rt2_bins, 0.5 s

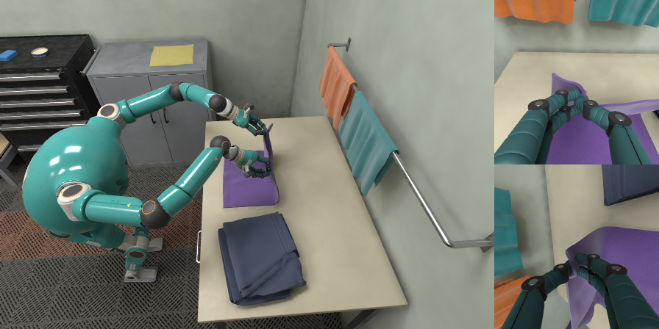R 766 -123 985, 72 7 -69, -69 -6 -72, 0, tips 0 -9 146, 12 6 147, -12 7 148. L 775 89 1005, 79 -7 -61, -9 -100 1, 0, tips 0 5 143, 12 -3 146, -12 3 144. Base. Camera 637 -827 1802, 5 67 -74, 100 -8 0

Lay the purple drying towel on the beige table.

0 87 123 110 128 125 128 254 128 128 128 128 128 128 128 128 128 82 124 108 128 125 128 255 128 128 128 128 128 128 128 128 128 128 128 128
